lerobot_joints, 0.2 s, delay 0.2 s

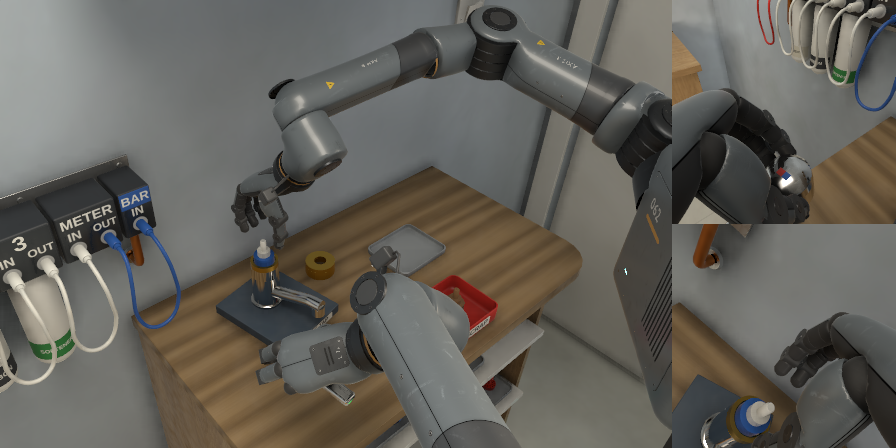R joints 97 55 -92 80 -109 74 -97, 666 -158 179, 0 1 -100, 84 -55 -1, 55, tips 17 10 124, 27 82 125, 6 82 125, -16 83 121. L joints 64 74 -58 123 -132 65 -63, 557 97 183, 30 -50 -81, -85 -53 1, 32, tips 16 -22 123, 26 -71 124, 6 -70 125, -14 -43 57. Torso joints 592. Base. Camera 435 595 796, 11 -78 -61, -99 -16 2
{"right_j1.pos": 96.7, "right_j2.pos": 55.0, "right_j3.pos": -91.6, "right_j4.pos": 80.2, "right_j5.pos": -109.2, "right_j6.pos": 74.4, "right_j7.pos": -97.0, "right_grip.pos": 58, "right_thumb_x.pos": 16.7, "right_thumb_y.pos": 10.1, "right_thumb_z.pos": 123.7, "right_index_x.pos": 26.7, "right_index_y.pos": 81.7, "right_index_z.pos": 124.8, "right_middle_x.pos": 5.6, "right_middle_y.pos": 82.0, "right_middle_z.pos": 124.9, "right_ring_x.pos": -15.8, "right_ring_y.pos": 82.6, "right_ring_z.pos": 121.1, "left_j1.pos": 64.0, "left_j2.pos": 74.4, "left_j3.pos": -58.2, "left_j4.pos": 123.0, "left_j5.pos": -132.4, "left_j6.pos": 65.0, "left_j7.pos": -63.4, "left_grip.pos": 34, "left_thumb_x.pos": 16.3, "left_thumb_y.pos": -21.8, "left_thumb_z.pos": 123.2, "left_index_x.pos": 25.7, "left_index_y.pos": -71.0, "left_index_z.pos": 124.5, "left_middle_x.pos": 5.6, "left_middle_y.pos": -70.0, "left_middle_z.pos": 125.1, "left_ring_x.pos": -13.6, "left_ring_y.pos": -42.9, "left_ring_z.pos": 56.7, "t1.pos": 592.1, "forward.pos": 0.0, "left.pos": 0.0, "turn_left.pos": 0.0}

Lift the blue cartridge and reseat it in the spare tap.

{"right_j1.pos": 96.0, "right_j2.pos": 54.5, "right_j3.pos": -91.9, "right_j4.pos": 80.1, "right_j5.pos": -109.9, "right_j6.pos": 73.7, "right_j7.pos": -96.4, "right_grip.pos": 27, "right_thumb_x.pos": 16.7, "right_thumb_y.pos": 26.1, "right_thumb_z.pos": 123.7, "right_index_x.pos": 25.3, "right_index_y.pos": 67.5, "right_index_z.pos": 124.9, "right_middle_x.pos": 5.6, "right_middle_y.pos": 67.6, "right_middle_z.pos": 124.9, "right_ring_x.pos": -15.0, "right_ring_y.pos": 69.2, "right_ring_z.pos": 121.2, "left_j1.pos": 64.0, "left_j2.pos": 74.4, "left_j3.pos": -58.2, "left_j4.pos": 123.0, "left_j5.pos": -132.3, "left_j6.pos": 65.1, "left_j7.pos": -63.5, "left_grip.pos": 18, "left_thumb_x.pos": 22.8, "left_thumb_y.pos": -66.8, "left_thumb_z.pos": 103.1, "left_index_x.pos": 23.7, "left_index_y.pos": -45.0, "left_index_z.pos": 115.5, "left_middle_x.pos": 5.6, "left_middle_y.pos": -47.2, "left_middle_z.pos": 115.4, "left_ring_x.pos": -13.5, "left_ring_y.pos": -43.0, "left_ring_z.pos": 56.7, "t1.pos": 592.1, "forward.pos": -0.1, "left.pos": 0.0, "turn_left.pos": 0.0}
